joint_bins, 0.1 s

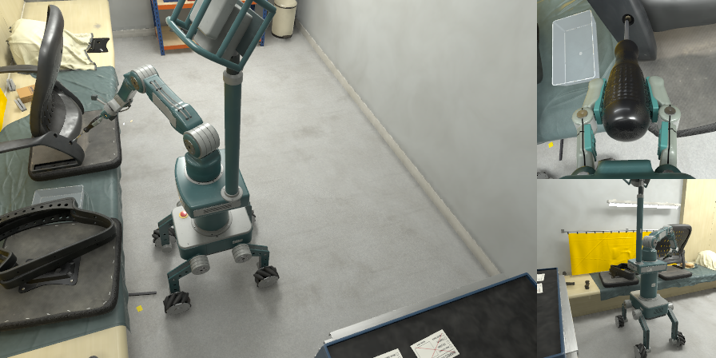R joints 63 69 71 82 46 70, 457 -550 336, 80 -1 -60, -18 -96 -23, 31. Base. Camera 192 1013 1569, -28 -59 -75, -94 33 9

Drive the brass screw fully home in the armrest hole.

128 128 129 129 128 84 0 128 128 128
